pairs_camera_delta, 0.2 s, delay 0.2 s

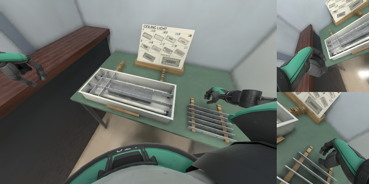R 431 49 572, 1 56 83, 20 -81 55, 15, tips 14 32 124, 23 62 125, 6 62 125, -10 40 66, -21 39 59. L -385 -44 351, -1 61 79, -15 78 -60, 18, tips 15 -30 124, 24 -63 125, 6 -64 125, -10 -40 66, -21 -40 59. Base. Head -12 51. Camera 594, 1 -61 -79

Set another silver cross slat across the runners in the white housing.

R: position x=+38 y=+57 z=+38 rotation rx=+0.0 ry=+4.2 rz=+5.2 grip=+1 thumb thumb_x=+0 thumb_y=+0 thumb_z=+0 index index_x=+0 index_y=+0 index_z=+0 middle middle_x=+0 middle_y=+1 middle_z=+0 ring ring_x=+0 ring_y=+0 ring_z=+0 little little_x=+0 little_y=+0 little_z=+0 | L: position x=+0 y=+0 z=+0 grip=-1 thumb thumb_x=+0 thumb_y=+1 thumb_z=+0 index index_x=+0 index_y=+0 index_z=+0 ring ring_x=+0 ring_y=+0 ring_z=-1 little little_x=+0 little_y=+0 little_z=+0
